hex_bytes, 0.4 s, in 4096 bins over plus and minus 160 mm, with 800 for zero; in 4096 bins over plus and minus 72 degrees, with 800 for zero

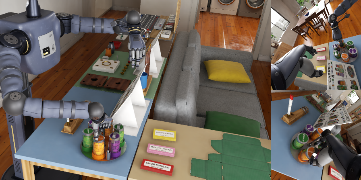R -112 898 1206, 0 100 0, 21 0 98, 36, tips 16 12 124, 15 81 125, 7 45 63, -10 42 56, -22 41 51. L 28 620 1437, 0 100 0, -24 0 97, 66, tips 15 -6 124, 24 -87 125, 6 -88 125, -10 -40 66, -21 -39 60. Base. Camera 1034, 3 48 88, 100 -7 0

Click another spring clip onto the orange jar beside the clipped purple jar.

8008089538008007F9C9481388A7CC81C76B7BF8008068008008008008008008008008008008008008004EB800800800800800800800800800800800800800800800800800800
